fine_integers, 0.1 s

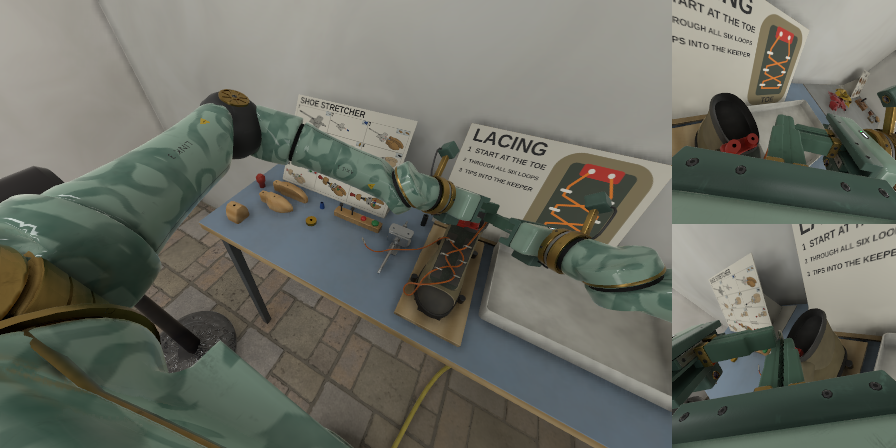R 614 -33 213, 62 69 -37, 61 -72 -33, 3. L 616 -18 235, 61 -71 -34, -61 -70 38, 0. Base. Camera 134 43 574, 58 37 -72, 54 -84 0
61441,-3291,21302,-21172,-5141,-12170,300,61559,-1767,23464,20720,-4758,12056,0,0,0,0

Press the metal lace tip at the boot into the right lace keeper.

61002,-3068,21542,-21047,-5243,-12123,4,61947,-1650,23253,20799,-4689,12169,11,-6,1,0
